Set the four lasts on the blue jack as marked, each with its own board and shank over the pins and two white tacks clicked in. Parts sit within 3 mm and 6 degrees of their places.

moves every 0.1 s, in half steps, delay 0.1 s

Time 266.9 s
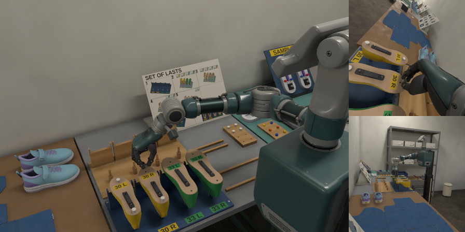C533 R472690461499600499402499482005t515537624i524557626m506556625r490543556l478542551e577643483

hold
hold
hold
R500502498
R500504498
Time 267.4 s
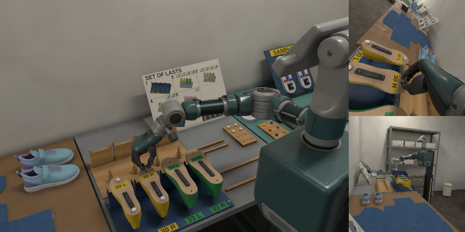C533 R472691461498600499402498482005t515537624i524557626m506556625r490543556l478542551e577644483

R500504498
R500504498
R499506496
R499506496e496498499
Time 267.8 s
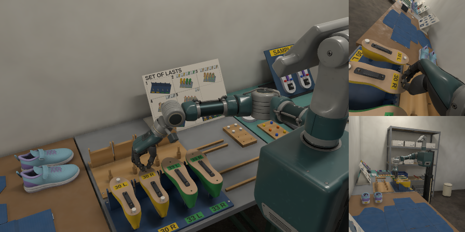C533 R472692461498600499402498482005t515537624i524557626m506556625r490543556l478542551e577644483

R500508498e494496500
R500508498
R500508498
R500508498
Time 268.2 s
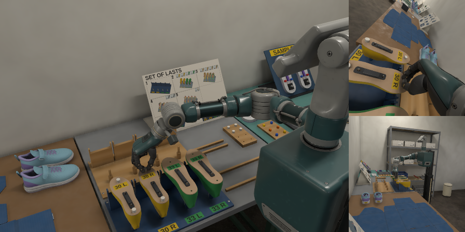C533 R472693461498600499402498482005t515537624i524556626m506556625r490543556l478542551e577644483

R499506496
hold
R500500498
hold
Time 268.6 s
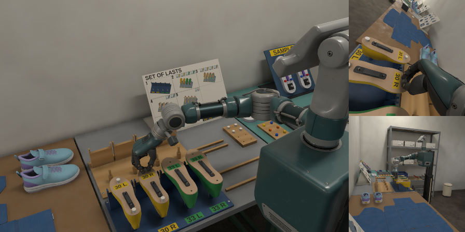C533 R471694461498600499402498482005t515537624i524556626m506556625r490543556l478542551e577645483

hold
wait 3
R499500496
R497500495t501509497i499494498m500497499
Rt500503499i500498499m500499500
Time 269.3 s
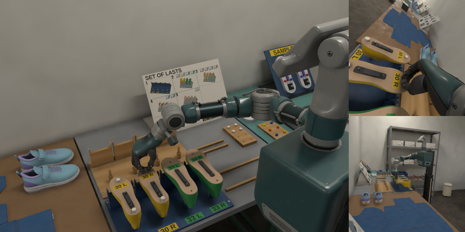C533 R471694461498600499402498482005t515537624i524556626m506556625r490543556l478542551e577645483

Rt500499500i500501500m500501500
Rt500499500i500502500m500501500
Rt500499500i499502500m500502500
Rt500498500i499503500m500503500
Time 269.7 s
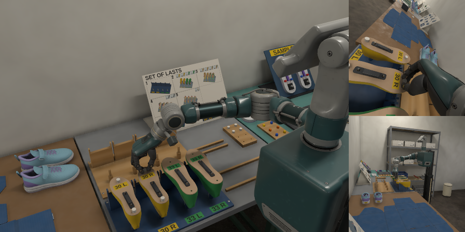C533 R471694461498600499402498482008t515535625i524558626m506557625r490543556l478542551e577645483

Rt500496500i500506500m500505500r500499501l500499501
Ri500504500r500499502l500500503
Rt500499500m500502500r500498506l500499504
Ri500499500r500499504l501498506
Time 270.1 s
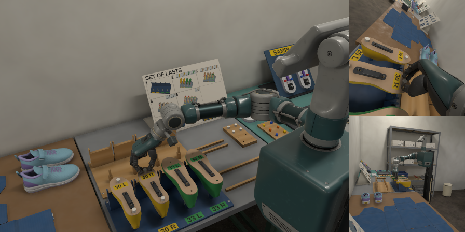C533 R471694461498600499402498482017t515531625i524563626m506562625r490542558l478542553e577645483

R500496498i500499499r500499507l501498504
R496482499501498498500l501500502
R491468498503498495500r500499503l500500502
R493474496r500500501
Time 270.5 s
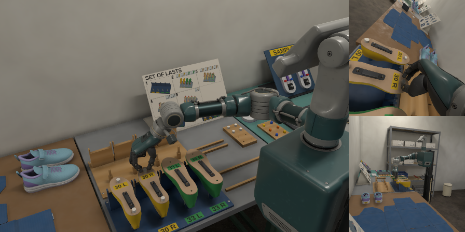C533 R471692461499600499402499481015t515532625i524562625m506562625r490540565l478540558e576644483

Rr500500501
R500498498l501499501
Rt500504500i500498500m500497500
R500500498t500506500i500496500m500495500
Rt500506500i500496500m500495500
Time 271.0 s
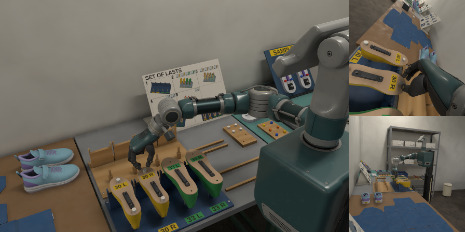C533 R470690461500600500402500481014t515532625i524562625m506561625r490540566l479539560e574642482

Rt500506500i500496500m500495500
Rt500505500i500496500m500495500
Rt500505500i500495500m500495500
Ri500495500m500496500
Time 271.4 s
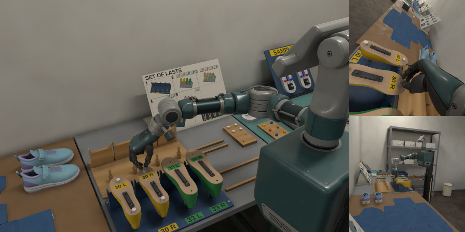C533 R470690461500600500402500481001t515540625i524556625m506555626r490540566l479539560e574642482

R499502496t500501499m500499499
R499504496t501506498i499498499m500497498r500500499l500500499
R499506496t501511496i499497498m500495497r500500497l500500497
R500508498t501509497m500495498l501500497
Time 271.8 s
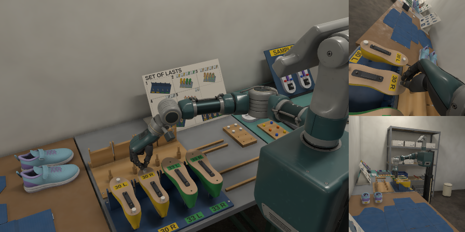C533 R470690461500600500402500481000t515542624i524552625m506552625r490540566l479539560e574642482

R501512498t500504499i500499500m500497500r500500497
R501514498m499497499r500500497l501501497
R503516497l500501498
R503522497t500508497i499497498m499495497r500501498
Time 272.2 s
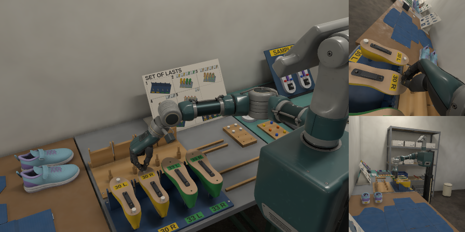C533 R470692461500600500402500481000t515544624i524553625m507552626r490540562l479539556e575643482

Rt501511496i498495498m500494497r500501498l500501498
Rr500501497
R500520498l500501498
Ri499495498m499495497r500501498l500501498
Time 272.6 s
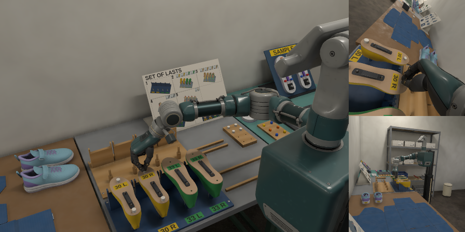C533 R470692461500600500402500481000t515545624i523553625m507551625r490541559l479541554e575644482

Rt501509496m498495498r500501498
R501516498
R501500498r500501499l500500499
R501482498i499496498m500496498r499501499
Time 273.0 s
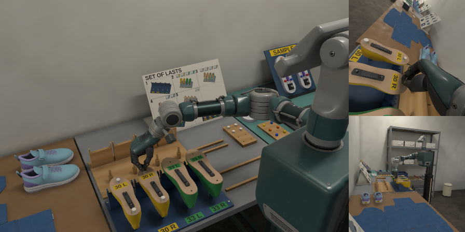C533 R470692461500600500402500481000t515545623i523553625m505551625r490542557l478542552e574644482

R499472496t501505498i500498499m500498499r499501498l500501499
R501474496t500501499i501500500m501500500r500501500l501500500
R503486495r500499502l501499502
Ri500499500r500499503l501499503
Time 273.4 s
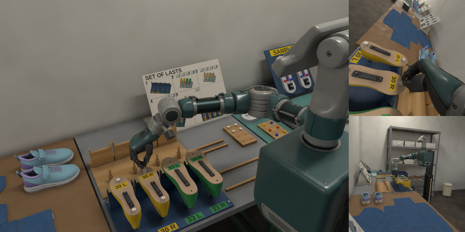C533 R470688461500600500402500481000t515544623i524553625m505551625r490543556l478542551e575642482

Rt500502499m500499499r500499503l500499503
hold
hold
Rr500500501
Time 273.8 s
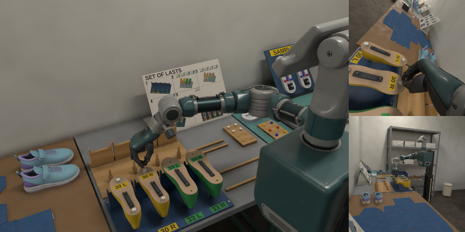C533 R470688461500600500402500481000t515543623i524553625m506551625r490542560l478540554e575641483

Ri499499500
hold
R500502498t500503499i499498499
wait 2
Rm500498500
B500497500
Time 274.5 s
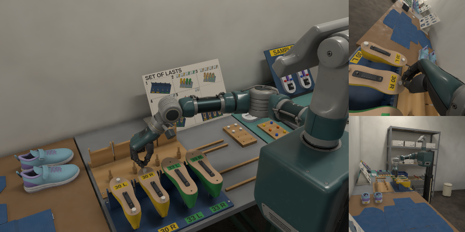C533 R470688461500600500402500481000t515543623i523553625m506551625r490542560l478540554e575641483

B502488500
R501498498 B504476500
B505464500
B506456500
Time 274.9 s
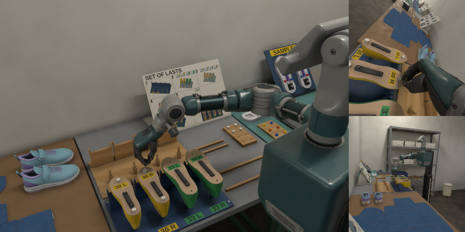C533 R475688465501600500402501481000t515543623i523553625m506551626r490542560l478540554e578641486

B507451500
B507451500
B506454500
B505461500
